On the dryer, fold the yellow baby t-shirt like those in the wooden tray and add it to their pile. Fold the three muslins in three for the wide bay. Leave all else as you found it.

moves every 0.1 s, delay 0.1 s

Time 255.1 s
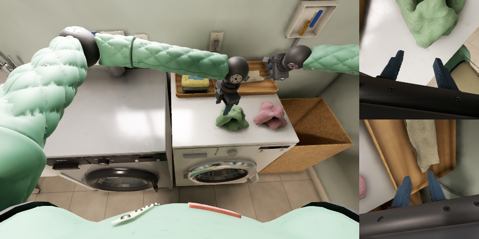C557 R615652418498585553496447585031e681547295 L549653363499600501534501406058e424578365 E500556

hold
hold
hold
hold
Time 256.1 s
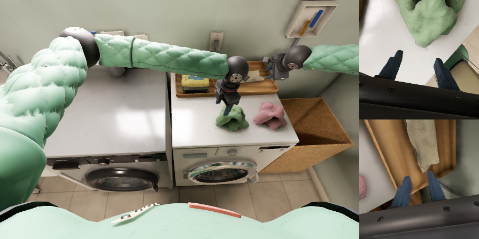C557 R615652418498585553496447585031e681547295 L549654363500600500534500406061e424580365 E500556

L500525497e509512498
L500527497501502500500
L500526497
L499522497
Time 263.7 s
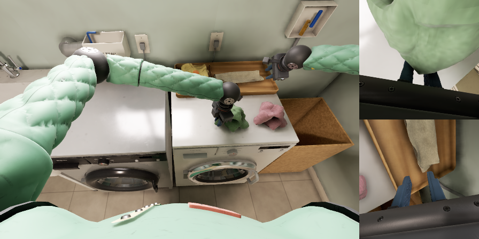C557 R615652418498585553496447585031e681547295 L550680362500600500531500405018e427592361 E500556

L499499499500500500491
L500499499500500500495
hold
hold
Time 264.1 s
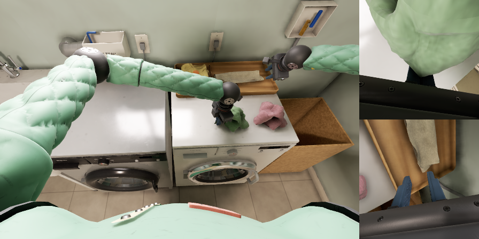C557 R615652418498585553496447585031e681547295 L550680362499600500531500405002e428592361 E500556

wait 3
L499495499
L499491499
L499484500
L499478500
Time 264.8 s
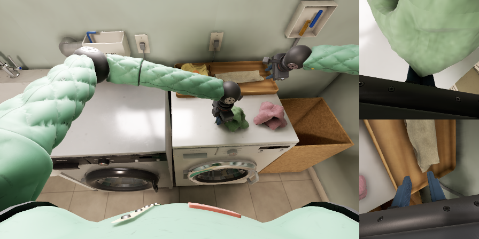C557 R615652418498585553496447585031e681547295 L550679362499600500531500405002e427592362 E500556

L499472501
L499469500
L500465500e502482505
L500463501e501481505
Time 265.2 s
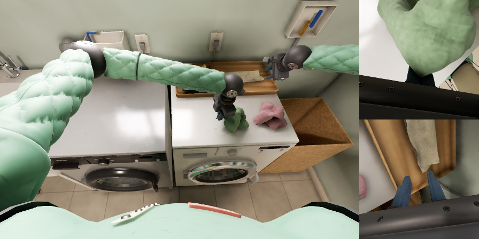C557 R615652418498585553496447585031e681547295 L550667362500600500531500405002e426585364 E500556

L499462501e501481505
L499461500e501484504
L500460501e502483504
L499464501e502482504
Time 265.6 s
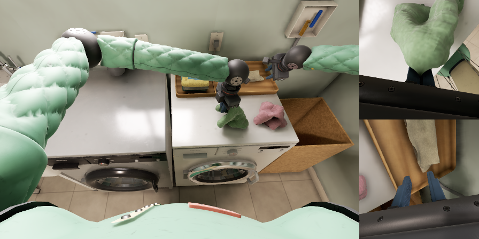C557 R615652418498585553496447585031e681547295 L550651363500600500531500405002e425576365 E500556

L499463501500501500500
L497464500500502500500
L496462501500503500500
R499498498500500501500 L494461501500503500500
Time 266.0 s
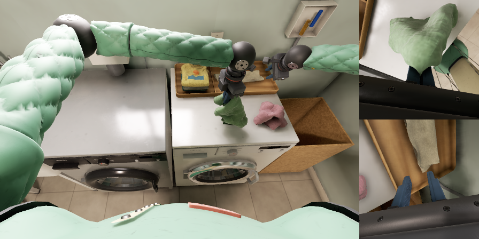C557 R615651418498585553496447585031e681547295 L550636364500600500529500404002e423567367 E500556

R497496498498498504500 L492460501
R495494497496496506500 L491458500500502500500e493480501
R492491496495495508500 L489458501500503500500e494477501
R490488494495495509503e497495505 L488456501500503500500
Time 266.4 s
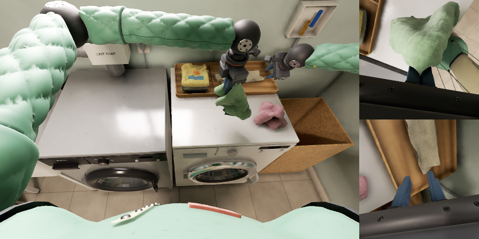C557 R615651418492586550496449586031e681547294 L547622364500600500527500404002e421561367 E500556

R488485492495495508500 L486458500500502500500
R486480493495495508504 L486457501500502500500
R484481491494495508500 L484461501500503500500
R483478492494495508500 L484462501500503500500
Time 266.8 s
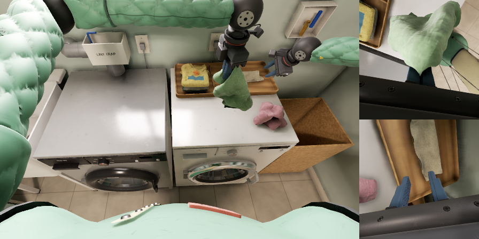C557 R610646416478588543495455589035e682544293 L542605365500600500523500403002e416551367 E500556

R481476492495495509500 L484464501500502500500
R480476491495495509500 L483467501500502500500
R480477491494495508500 L483470501500503500500
R480478491494495508504 L482474501
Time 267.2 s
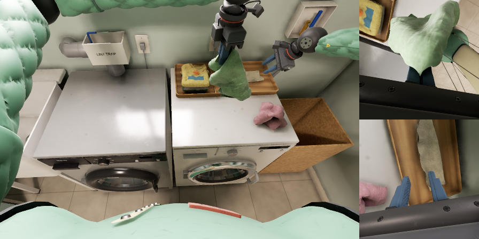C557 R602636412463587533494462592035e683544291 L535589367500600500519500402002e408543365 E500556

R479478491495495509500e496500508 L479476501500502500500
R479480491495495509505 L476478501500503500500
R479482492495495508500 L471479501e479492493
R479485492494495508500 L465480501500502500500e472492490
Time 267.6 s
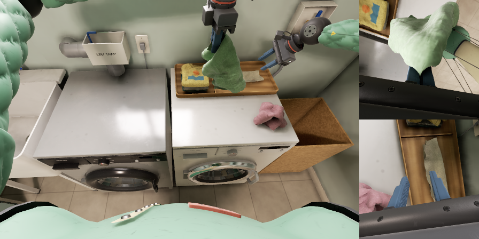C557 R594628409451584523492469595040e683543292 L526580368500600500515500401002e399538362 E500556

R479487492494495508500 L460480502500503500500
R477489492495495509500 L457480502
R474489493495495509500 L454480502500502500500
R473490493494495509500e490506519 L452482501500503501500
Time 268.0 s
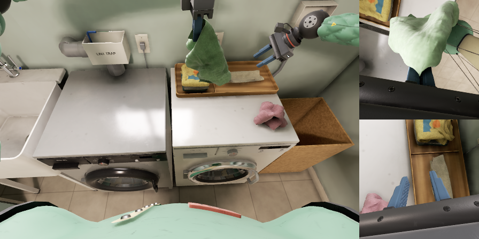C557 R585623407440579513488475596040e682545295 L510572369500600501513500401002e383535356 E500556

R470490492494495509500e488505522 L450482501500503501500
R468489492495495509500 L450483501500502500500
R466489492495495509500 L450484501500502500500
R464490492494495509500 L450484501500503500500
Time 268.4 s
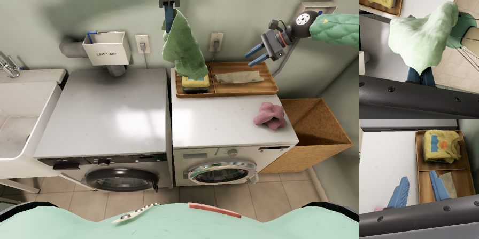C557 R575620404431572504485480597040e680547299 L493567370500600501509501400002e370535348 E500556

R463490492494495508500 L453485501e468499476
R462490492494495509500e483508527 L456487501499502501500
R462489493495495509500 L459488501500503501500
R462489493495495509500 L464490501500503500500
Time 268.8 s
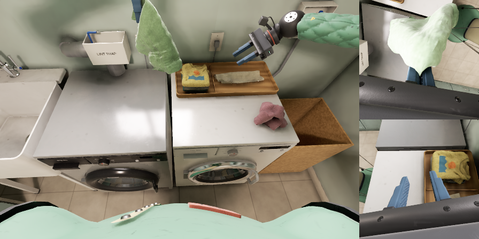C557 R560616402422562492480487597040e676549306 L474560371500600500506500400002e355533337 E500556

R462491492494495509500 L469492500500502500500e481497482
R462491492494495509500 L475493500500502500500e483488482
R461490493495495509500 L482494499500503500500e490490488
R463490493495495509500 L489496499e495499495
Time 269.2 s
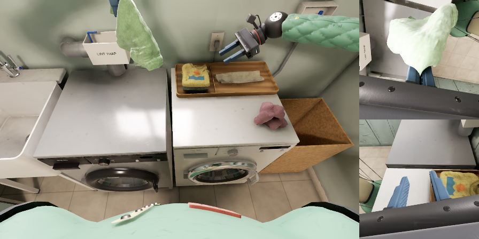C557 R545613399416551482474491596040e670553314 L461557372500600500502500400002e346531328 E500556

R463491493495494509500 L494497499
R465492494494495509500 L498498499500501500500
R467492494494495509500e477517523 L500499499
R469492493494495509500
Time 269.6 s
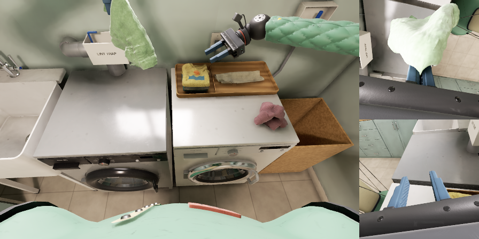C557 R528609397412536471467496594040e661561324 L458556372500600500500500400002e344530326 E500556

R472491493495495509500
R474493494495495509500
R477493495495495509500
R480494495494495509500
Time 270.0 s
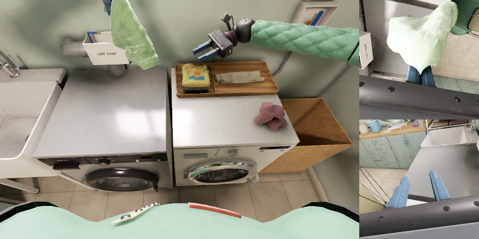C557 R518607395411524462461498592040e656566329 L458557372500600500500500400002e344530326 E500556

R483493495494495509500e479519515
R486495496494495509500e479519514
R490494497495495509500e481518512
R495496497495496509500
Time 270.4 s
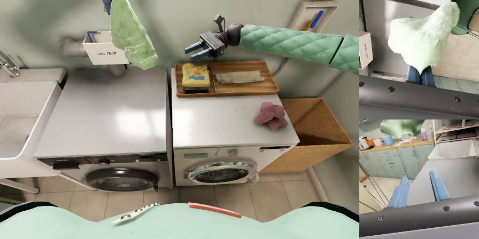C557 R510604394411509454454500589040e650573333 L458556372500600500500500400002e344530326 E500556

R498496498497497506500
R500498498
hold
hold
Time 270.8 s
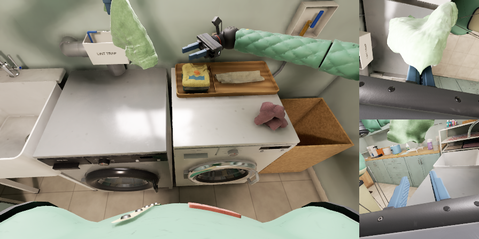C557 R509603393413500450450500587040e647577334 L458556372500600500500500400002e344530325 E500556

hold
hold
R501499499
L502499499
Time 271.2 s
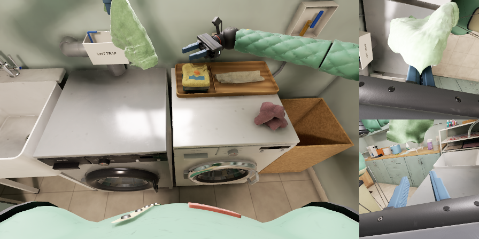C557 R509604393413500450450500587040e647577335 L458556372500600500500500400002e344530326 E500556

hold
L501498498
L500498498
hold
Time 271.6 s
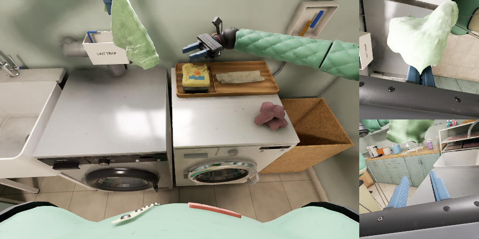C557 R509604393413500450450500587040e647577334 L458556372500600500500500400002e344530326 E500556

hold
hold
hold
hold
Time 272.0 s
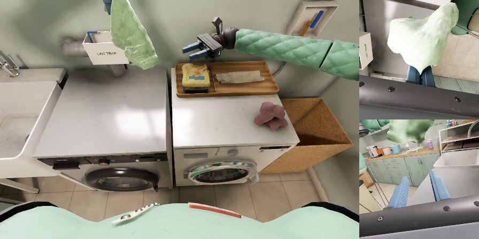C557 R509604393413500450450500587040e647577334 L458556372500600500500500400002e345530326 E500556

hold
L505563499e499532505
L509621499e500555507
L507602498
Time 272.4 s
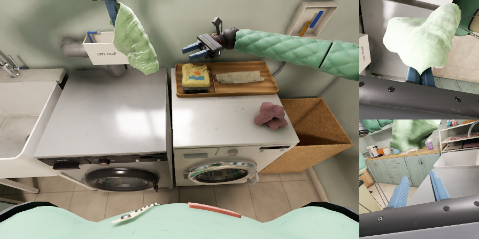C557 R509604393413500450450500587040e647577335 L460580373500600500500500400002e343540327 E500556

L503538499
L501451499
L501397496e509457505
L502409495
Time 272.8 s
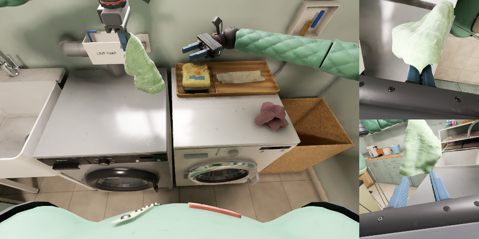C557 R509604393413500450450500587040e648577333 L461571372500600500500500400002e345536326 E500556

L503466497
R501500500 L505553501
L507616504e502554508
L505607501
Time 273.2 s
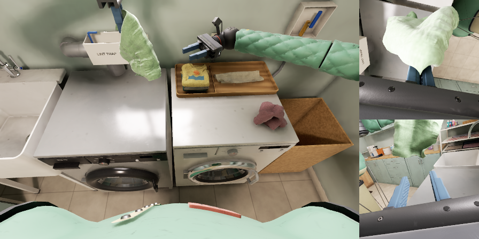C557 R509603394413500450450500587040e646577336 L462576373500600500500500400002e345535329 E500556

L501547498
L501499496
L501482494
L502483496
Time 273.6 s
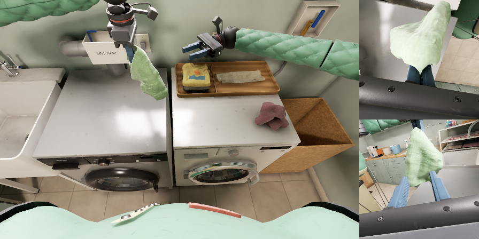C557 R509603393413500450450500587040e648577334 L463592371500600500500500400002e345545328 E500556

hold
L501499501
hold
L499499500
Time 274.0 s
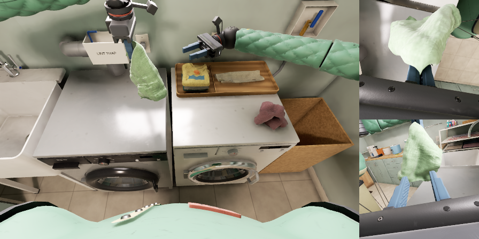C557 R509603393413500450450500587040e647577335 L463591372500600500500500400002e345545329 E500556

hold
hold
hold
L501498498
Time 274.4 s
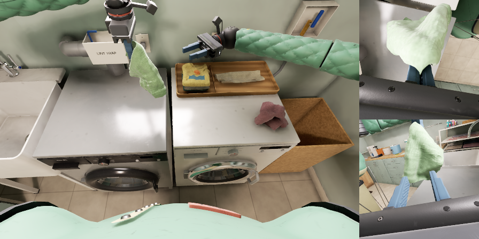C557 R509603393413500450450500587040e648577334 L463591372500600500500500400002e345545329 E500556

L501498498
hold
hold
hold
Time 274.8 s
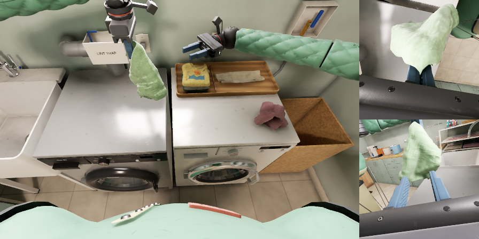C557 R509603393413500450450500587040e647577334 L463591372500600500500500400002e345545329 E500556

hold
hold
hold
hold
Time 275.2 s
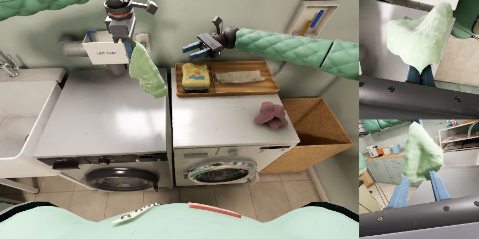C557 R509603393413500450450500587040e647577334 L463591372500600500500500400002e345545329 E500556

hold
hold
L500499498498493499500
L501499497496486499500
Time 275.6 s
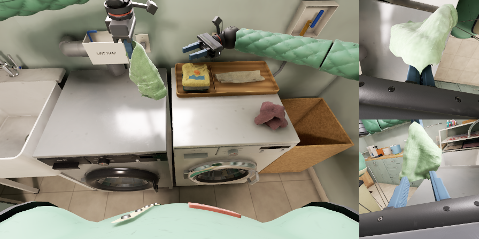C557 R509603393413500450450500587040e647577334 L463591372500600500500500400002e345545329 E500556

L501498497495482498500
L501498498495482498500
L500499498495482498500
L501499497495482499500e503502503
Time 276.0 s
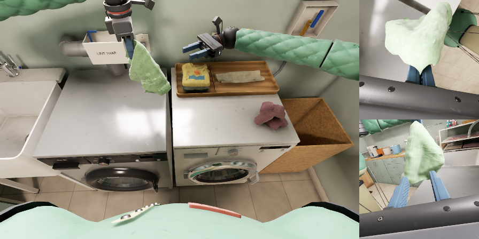C557 R509603393413500450450500587040e647577334 L464591371504600492528492404002e345546328 E500556

L501498497495482498500
L502498498495482498500
L501499498494482498500
L502498498495482498500
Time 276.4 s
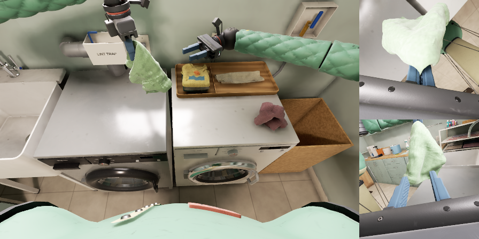C557 R509604393413500450450500587040e647577334 L464592371508599487549485414002e344547327 E500556

L501498498495482498500
Re493503505 L502498497495483498500e500501500
L502498498495482498500
L502498498495482499500
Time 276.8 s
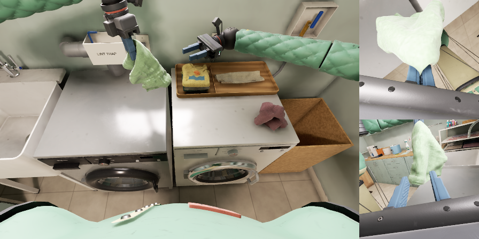C557 R509604393413500450450500587040e647577334 L465591370516597482571476433002e342547326 E500556

L501499498495482498500
L501498498495482498500
L501498499495482498500
L502498499495482498500
